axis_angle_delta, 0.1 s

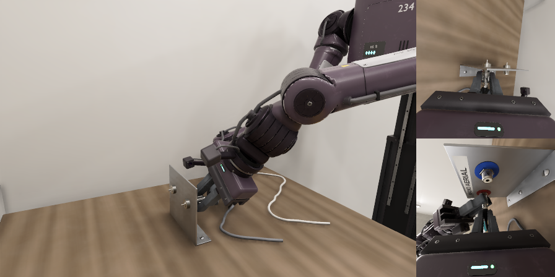R 641 41 875, 52 85 -12, 1 -14 -99, 9. L 678 52 876, 37 -52 -77, 7 -81 58, 17. Camera 861 511 1133, -38 -89 -25, -92 39 2

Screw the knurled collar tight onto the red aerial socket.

right position: 0.1 -0.1 0.0; rotation: -0.29 -0.06 -0.95 0.1; gripper: 0.0
left position: 0.1 -0.2 0.0; rotation: 1.00 0.09 -0.04 15.7; gripper: 1.1
